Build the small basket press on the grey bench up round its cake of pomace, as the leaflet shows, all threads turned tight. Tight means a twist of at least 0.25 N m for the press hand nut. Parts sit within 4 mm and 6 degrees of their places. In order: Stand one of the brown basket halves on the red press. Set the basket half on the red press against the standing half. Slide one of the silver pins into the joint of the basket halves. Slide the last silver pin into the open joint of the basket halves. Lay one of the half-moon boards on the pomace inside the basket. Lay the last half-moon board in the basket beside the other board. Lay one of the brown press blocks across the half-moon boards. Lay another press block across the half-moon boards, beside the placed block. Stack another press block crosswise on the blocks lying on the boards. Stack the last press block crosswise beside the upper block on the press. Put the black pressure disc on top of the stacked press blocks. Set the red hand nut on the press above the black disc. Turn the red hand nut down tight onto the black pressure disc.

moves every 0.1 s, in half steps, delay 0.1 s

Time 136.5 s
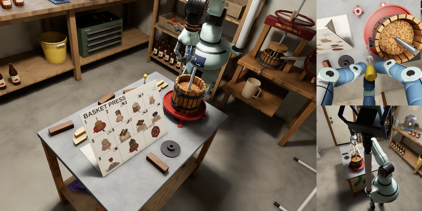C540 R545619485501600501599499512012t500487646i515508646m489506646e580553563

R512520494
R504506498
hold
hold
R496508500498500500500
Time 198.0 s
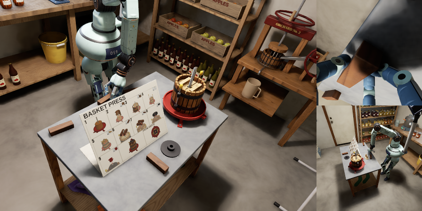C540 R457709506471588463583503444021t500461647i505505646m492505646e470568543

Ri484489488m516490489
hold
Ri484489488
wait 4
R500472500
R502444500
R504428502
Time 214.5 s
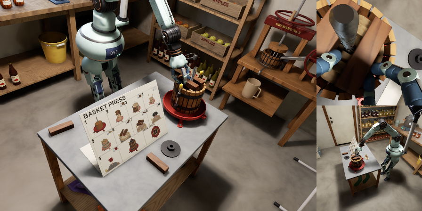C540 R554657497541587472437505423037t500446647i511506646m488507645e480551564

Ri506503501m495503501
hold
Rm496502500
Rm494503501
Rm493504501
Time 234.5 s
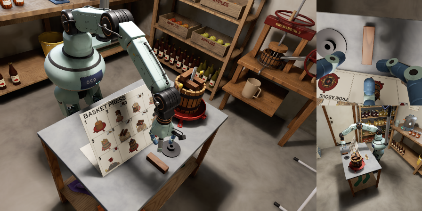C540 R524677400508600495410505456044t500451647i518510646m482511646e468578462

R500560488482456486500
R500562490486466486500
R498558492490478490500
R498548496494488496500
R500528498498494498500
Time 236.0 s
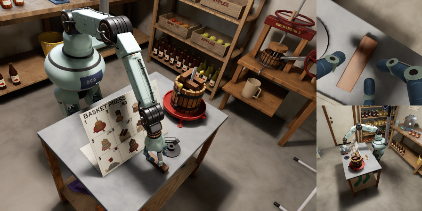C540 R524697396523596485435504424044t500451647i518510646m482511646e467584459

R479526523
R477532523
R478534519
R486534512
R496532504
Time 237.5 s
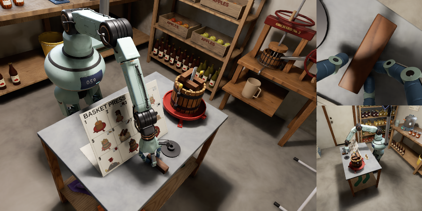C540 R519708401523596485435504424034t500457647i514508647m486508646e467586459

Rt500505500i496497500m504497500
Rt500502500i496497500m504497500
Rt500500499i495497500m499500500
Ri495497499
Ri494496499
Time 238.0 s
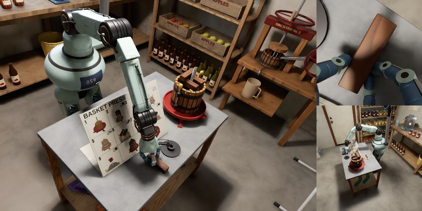C540 R519708401523596485435504424026t500460647i510506647m490506647e467586459

Rt500505499i495496496m506496497
Rt500512498i489493492m514492493
R500496500t500518496i484489487m519489488
R500472500i484489488m517490489
R500446500i484489488
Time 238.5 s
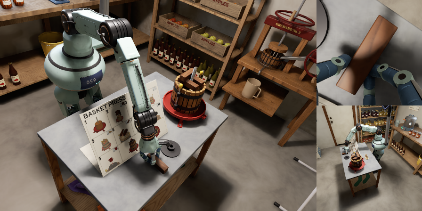C540 R519708401523596485435504424020t500461646i505504646m493504645e467586459

R502428502m516490489
R506418506t500517495
R516404516
R529394527500496500500
R541394541500484500500
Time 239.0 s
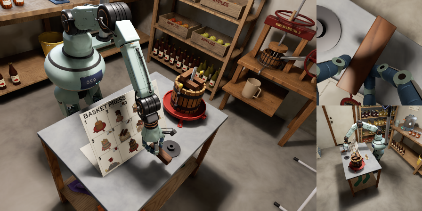C540 R521688403524596485435504424019t500462646i505505646m494504645e465571464

R551402551502470500500
R560406560502454500500
R564414566500444500500
R566422572500440500500
R568432578502438500500
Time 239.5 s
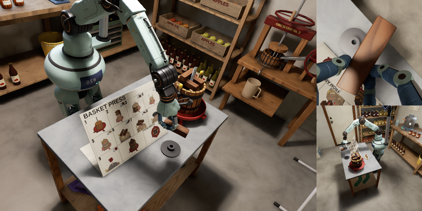C540 R535661418527596493463503407019t500462646i505505646m494504645e465556475

R566446588502438500500
R563460596502438500500
R557468605502438500500
R553476609502438500500
R553480613502438498500
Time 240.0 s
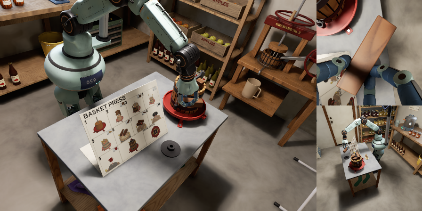C540 R553647444526596509521504402019t500462646i505505646m494504645e471554485

R549486613502440498500
R545488609502446500500
R543492603502454500500
R538496591502468500500
R530500573500482500500
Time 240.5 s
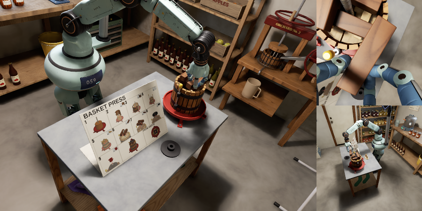C540 R566643475517596521568504427019t500462646i505505646m494504645e480557495

R521508553500490500500
R515512536
R506510518
R500502506502500500500
hold
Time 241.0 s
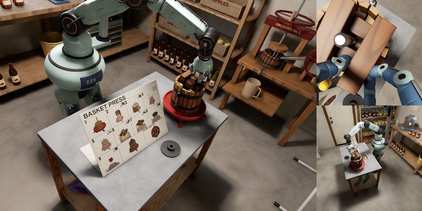C540 R572645488515596523575504434019t500462646i505505646m494504645e484559501

R500500498
hold
hold
R502506504502498498500
R504514506504494496500
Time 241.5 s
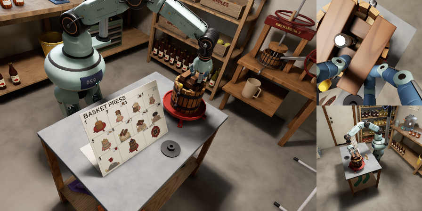C540 R572645488515596523575504434019t500462646i505505646m494504645e484560501

R504520506504494498500
R502520504504496498500
R500516502
R500510500
R500506500
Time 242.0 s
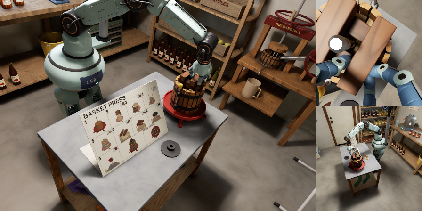C540 R573649489516595527578505437019t500462646i505505646m494504645e485562500

hold
hold
Rt500488500i505501500m496502500
Rt500486500
Rt500485501m496502500
Rt500491500i504502500m494503501
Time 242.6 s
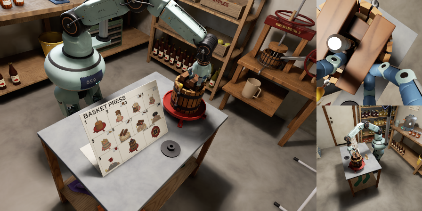C540 R572650489516595527578505437030t500451646i508505645m491505645e485562500

Rt500501500i505503500m494503501
Ri505503500m494503501
Rt500505500i506503501m494503501
Ri506503501m496502501
hold
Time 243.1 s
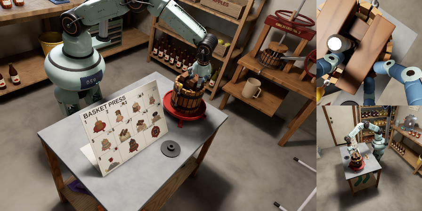C540 R573650489516595527578505437041t500450647i515509646m483509646e485562500

hold
R500486500t500513500i514508500m487508500
R502470498
R500456496
R498450488i505503500
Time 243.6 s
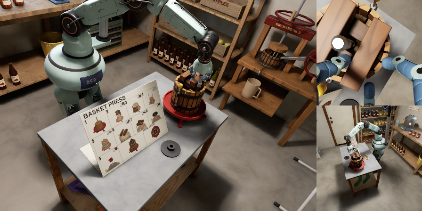C540 R573646489516595527578504437052t500462647i528516646m472516646e485561500

R491452464496502496500m498501500
R486458438492504490500
R480460415481510478500
R477464401469514469500
R473474399463516467500
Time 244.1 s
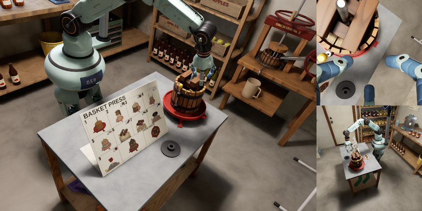C540 R569633473529594515573488433055t500464647i531518646m469518646e477552498

R475490401461518469500
R477510405461518473500
R478528411465518477500
R478548411474514485500
R478566413484512494500
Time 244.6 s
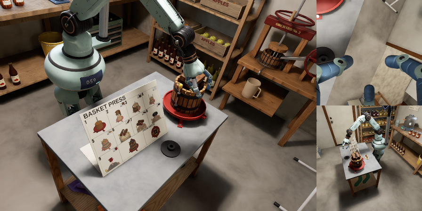C540 R563634446551583479555449434055t500464647i531518646m469518646e465541497

R474584421490510502500
R468594435496508506500
R465602453508506518500
R463608467519506532500
R463608481525506541500
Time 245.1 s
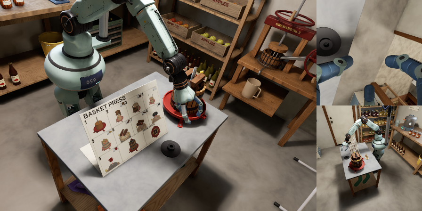C540 R555659428542587475554454430055t500464647i531518646m469518646e470552486

R464610489527506547500
R468600495525504543500
R474588497521502535500
R480578497517502526500
R486570498512500516500
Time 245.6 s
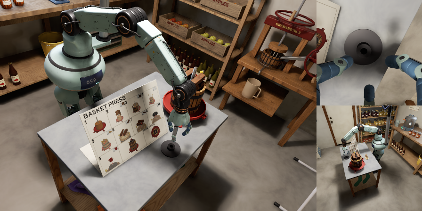C540 R545687426506600496562493422055t500464647i531518646m469518646e481580475

R492558498506500508500
R496544500
R498526502
R500508500500500500500
hold
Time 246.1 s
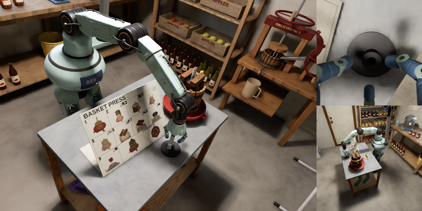C540 R543699426500600500562500421055t500464647i531518646m469518646e483594472

R500500500
R500502500
R504514500
R508528500
R506534500
R502532500
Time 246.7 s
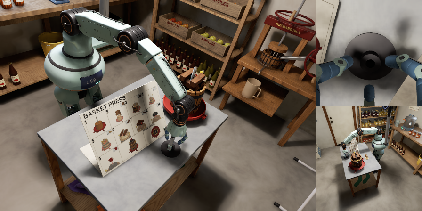C540 R544702426500600500562500421055t500464647i531518646m469518646e484598472

R500528500
R500524500
R500514500
R500504500
hold
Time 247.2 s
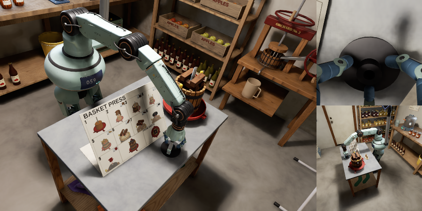C540 R544709426500600500562500421055t500464647i531518646m469518646e484604472

hold
Rt500505500i496498500m504498500
hold
Rt500505500m504498500
Rt500505500i496498500m504498500
Rt500505500i496498500m504498500
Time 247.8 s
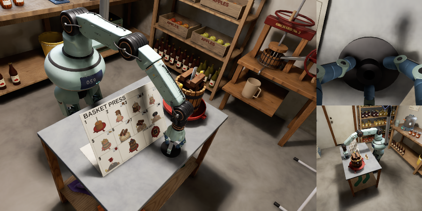C540 R544709426500600500562500421047t500469647i528516646m473516646e484604472

Rt500505500m504498500
Rt500505500i496498500m504497500
Rt500505500i497498500m504497500
Rt500500499i497498500m504497500
Rt500499499i497498500m499500500
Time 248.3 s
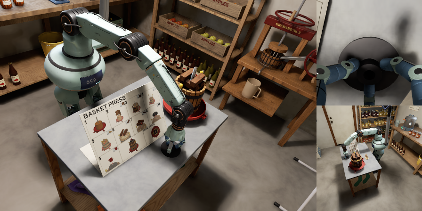C540 R544709426500600500562500421035t500475647i523513646m478513647e484604472

Ri496498501m499500500
Ri499499500
Rt500512496i486492494m516491493
Rt500521491i476487485m527485485
Rt500518492i479488487m523487487
Rt500520491i475486485m526485485
Rt500523489i472484481m529484481
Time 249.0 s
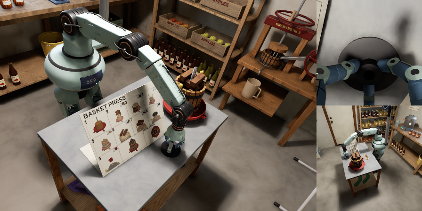C540 R544709426500600500562500421030t500477646i519511646m480511646e484604472

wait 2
R502474500
R502446502
R504424510498498500500t500525486i469482477m533482477
R507416522500494500500t500528484i465480473m536480473
R511402534500480500500t500531481i463478469m539478469
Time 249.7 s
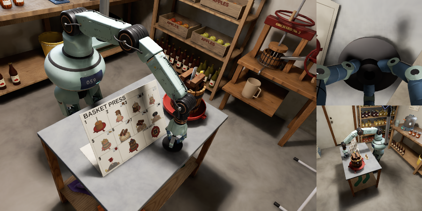C540 R545698427500600500563500422029t500477646i519511646m480511646e484596473

R513394542500464500500
R515390548502450500500
R515390548502444502500t500530482m538479469
R517390550500442502500
R515392552500444500500
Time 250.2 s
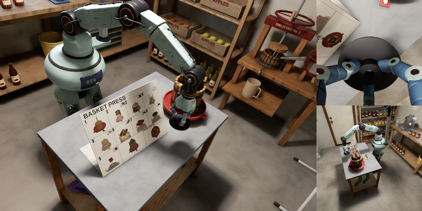C540 R549669439500600500589500454029t500477645i519511646m480511646e482573481

R518394558502458500500
R518394562502474500500
R518400564
R520402570
R522412579500500502500
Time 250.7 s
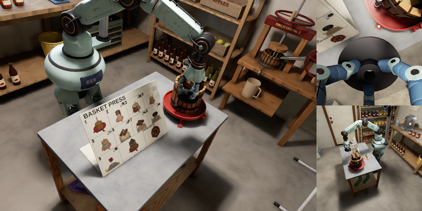C540 R554641456501600500598499480029t500477645i519511646m480511646e479558492

R522424587
R525442597m539480469
R527456603
R527474603
R525492597
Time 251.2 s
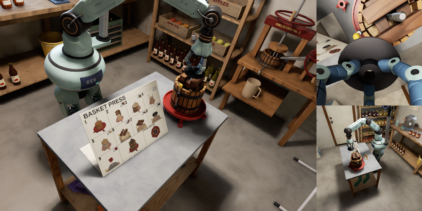C540 R561625482500600500598500480029t500478645i520511646m481511646e478550505

R522502581
R518506568
R511512546
R507516530
R502510514
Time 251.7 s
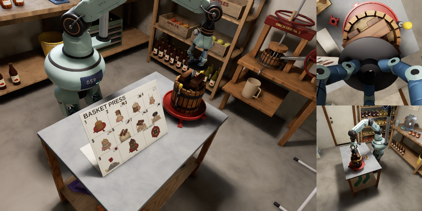C540 R566627500500600500598500480029t500478645i520511646m481511646e481551514

hold
hold
hold
R500504500500500498500
R502514502
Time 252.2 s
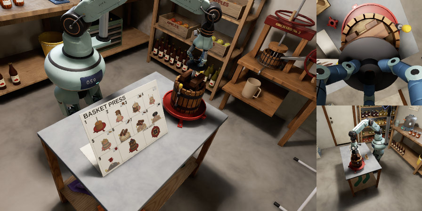C540 R566628502500600500598500480029t500478645i520511646m481511646e482551515

R500516502500500498500m539481469
R500516500
R500514500
R498518500
R500524500
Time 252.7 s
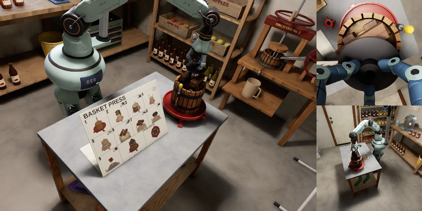C540 R566634502501600500598499480029t500478645i520511646m481512646e482552515

R500528500
R500528500
R500524500
R500520498
R500514500
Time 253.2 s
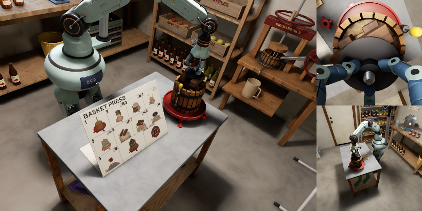C540 R567642502501600500598499480029t500478645i520511646m481511646e484554514

R500508500
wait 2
R500502500t500516493i478488488m522489488
Rt500499500i499500500m501500500
Rt500498500i501501500m498501500
Rt500496500i503502500m497502500
Rt500490500i509505500m490505500
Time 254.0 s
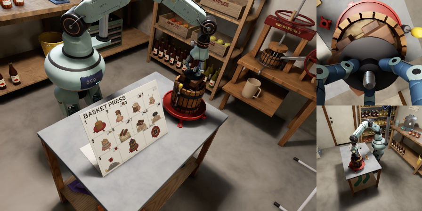C540 R567643502501600500598499480034t500475645i522512646m479513646e484554514

Rt500480501i517510500m483510500
Rt500486501i519511500m481511500
Ri516510499m483509499
Ri511507499m489506499
Ri503502500
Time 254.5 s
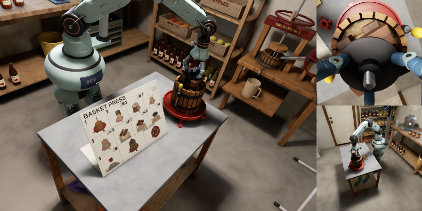C540 R566643502501600500598499480075t500458646i541524646m459524646e484554514

Rt500506499i491495500m508495500
Rt500517496i475485495m525485496
Rt500528491i462478487m539478487
Rt500493501i502501501m499501501
hold
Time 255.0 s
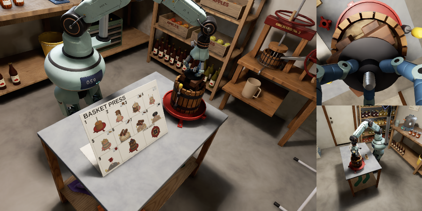C540 R567643502501600500598499480031t500476642i521512641m480511641e484555514

Rt500480504i519511505m481512505
Rt500493501i509505502m491505502
Ri504503501
Rt500502500m498501501
hold
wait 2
